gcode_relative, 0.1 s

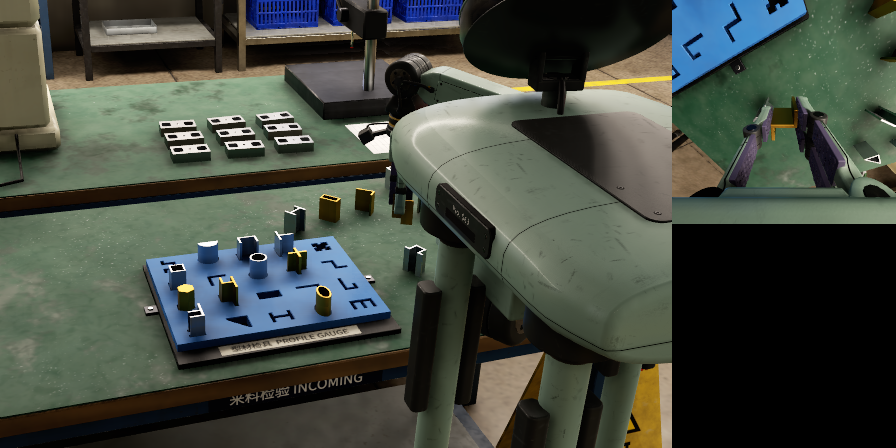R 725 -77 120, 0 -1 -100, 90 -43 1, 29. Base. Camera -737 597 851, 84 -31 -44, -33 -94 4

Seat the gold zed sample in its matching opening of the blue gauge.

G91 G1 X-4.3 Y27.2 Z-1.8 A0.0 B0.0 C4.9 S19.2
